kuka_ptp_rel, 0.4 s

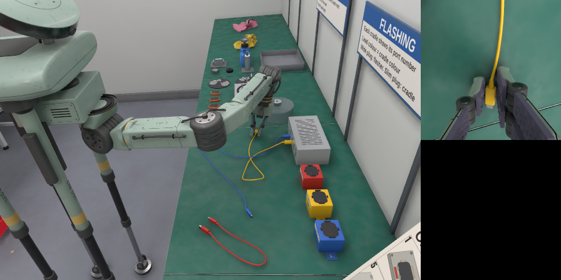R joints 20 96 -87 80 106 -97 -16, 735 218 821, -19 4 -98, -96 20 19, 14. Torso joints 579. Base. Camera 653 -841 1525, -8 82 -57, 99 4 -9

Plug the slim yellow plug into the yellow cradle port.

PTP_REL {A1 2.61, A2 2.09, A3 -1.47, A4 10.03, A5 -6.60, A6 5.53, A7 6.48}
GRIP(9.1)
SET_torso({t1 3.4})
